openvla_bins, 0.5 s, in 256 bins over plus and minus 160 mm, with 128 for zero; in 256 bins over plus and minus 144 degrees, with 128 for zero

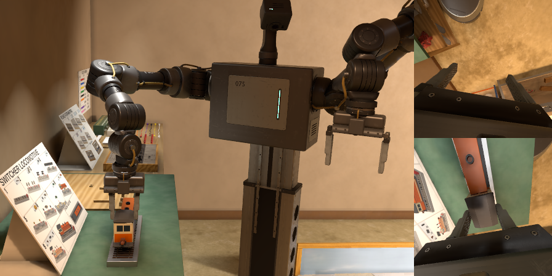R -239 221 1230, -5 98 21, 99 2 11, 55. L 351 61 1015, -4 98 21, 89 13 -44, 110. Base. Camera 605, 4 -98 -21

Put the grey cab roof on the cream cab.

128 131 128 128 128 128 103 128 128 128 128 128 128 255 128 128 128
